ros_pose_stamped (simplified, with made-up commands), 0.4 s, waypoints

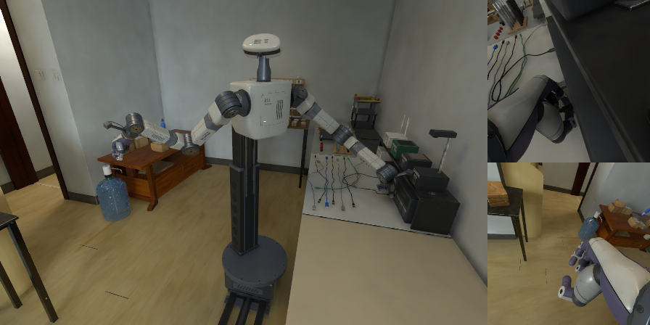R -190 -692 288, 4 -33 -94, -99 -13 0, 11, tips 17 28 106, 17 66 108, 7 43 74, -10 40 66, -21 39 59. L 554 506 23, 26 21 -94, 64 -77 0, 0, tips 18 -38 106, 18 -57 108, 7 -45 62, -10 -43 56, -23 -42 50. Base. Camera 1029 -828 719, -75 54 -39, 59 81 -1
right_pose: {position: {x: -0.1902, y: -0.6920, z: 0.2881}, orientation: {x: 0.741, y: -0.650, z: 0.127, w: 0.111}}
right_gripper: {position: 0.0113}
right_thumb: {thumb_x: 0.0173, thumb_y: 0.0281, thumb_z: 0.1061}
right_index: {index_x: 0.0173, index_y: 0.0656, index_z: 0.1081}
right_middle: {middle_x: 0.0066, middle_y: 0.0432, middle_z: 0.0739}
right_ring: {ring_x: -0.0103, ring_y: 0.0404, ring_z: 0.0660}
right_little: {little_x: -0.0212, little_y: 0.0393, little_z: 0.0592}
left_pose: {position: {x: 0.5542, y: 0.5063, z: 0.0230}, orientation: {x: -0.927, y: -0.333, z: -0.163, w: 0.057}}
left_gripper: {position: 0.0000}
left_thumb: {thumb_x: 0.0178, thumb_y: -0.0378, thumb_z: 0.1059}
left_index: {index_x: 0.0183, index_y: -0.0575, index_z: 0.1082}
left_middle: {middle_x: 0.0067, middle_y: -0.0450, middle_z: 0.0621}
left_ring: {ring_x: -0.0102, ring_y: -0.0429, ring_z: 0.0559}
left_little: {little_x: -0.0226, little_y: -0.0417, little_z: 0.0504}
base: {forward: 0.0000, left: 0.0000, turn_left: 0.000}

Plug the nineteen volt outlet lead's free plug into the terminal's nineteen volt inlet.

right_pose: {position: {x: -0.1907, y: -0.6923, z: 0.2878}, orientation: {x: 0.740, y: -0.651, z: 0.127, w: 0.111}}
right_gripper: {position: 0.0116}
right_thumb: {thumb_x: 0.0174, thumb_y: 0.0277, thumb_z: 0.1062}
right_index: {index_x: 0.0176, index_y: 0.0661, index_z: 0.1083}
right_middle: {middle_x: 0.0066, middle_y: 0.0432, middle_z: 0.0740}
right_ring: {ring_x: -0.0103, ring_y: 0.0405, ring_z: 0.0656}
right_little: {little_x: -0.0209, little_y: 0.0393, little_z: 0.0591}
left_pose: {position: {x: 0.5533, y: 0.5058, z: 0.0240}, orientation: {x: -0.926, y: -0.334, z: -0.164, w: 0.057}}
left_gripper: {position: 0.0047}
left_thumb: {thumb_x: 0.0176, thumb_y: -0.0328, thumb_z: 0.1063}
left_index: {index_x: 0.0174, index_y: -0.0622, index_z: 0.1086}
left_middle: {middle_x: 0.0067, middle_y: -0.0455, middle_z: 0.0614}
left_ring: {ring_x: -0.0103, ring_y: -0.0428, ring_z: 0.0560}
left_little: {little_x: -0.0217, little_y: -0.0424, little_z: 0.0496}
